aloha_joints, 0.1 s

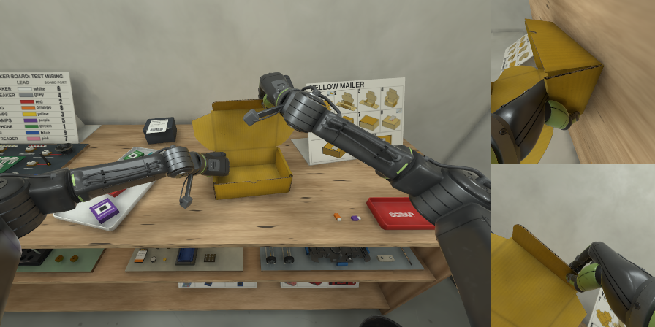R joints 82 29 -67 96 15 -56 56, 669 -52 264, 74 12 -66, 63 24 74, 0, tips 16 38 123, 20 51 126, 5 49 124, -13 47 121, -27 49 109. L joints 83 38 -94 95 50 -39 -26, 622 107 29, 73 22 -65, -16 98 15, 6, tips 14 -36 123, 21 -58 124, 5 -56 125, -13 -54 122, -28 -56 109. Torso joints 296. Base. Head 0 39. Camera 108 0 476, 78 0 -63, 0 -100 0
[1.455, 0.669, -1.633, 1.663, 0.872, -0.676, -0.448, 0.06, 0.014, -0.036, 0.123, 0.021, -0.058, 0.124, 0.005, -0.056, 0.125, -0.013, -0.054, 0.122, -0.028, -0.056, 0.109, 1.427, 0.501, -1.161, 1.673, 0.267, -0.972, 0.969, 0.00, 0.016, 0.038, 0.123, 0.020, 0.051, 0.126, 0.005, 0.049, 0.124, -0.013, 0.047, 0.121, -0.027, 0.049, 0.109, 0.296, 0.000, 0.000, 0.000, 0.002, 0.679]

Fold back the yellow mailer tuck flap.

[1.455, 0.674, -1.630, 1.674, 0.854, -0.674, -0.443, 0.00, 0.012, -0.042, 0.121, 0.020, -0.058, 0.123, 0.005, -0.051, 0.123, -0.012, -0.054, 0.122, -0.027, -0.056, 0.109, 1.427, 0.500, -1.161, 1.673, 0.266, -0.973, 0.970, 0.00, 0.016, 0.051, 0.118, 0.020, 0.042, 0.122, 0.005, 0.043, 0.121, -0.012, 0.046, 0.120, -0.028, 0.049, 0.109, 0.296, 0.000, 0.000, 0.000, 0.004, 0.682]
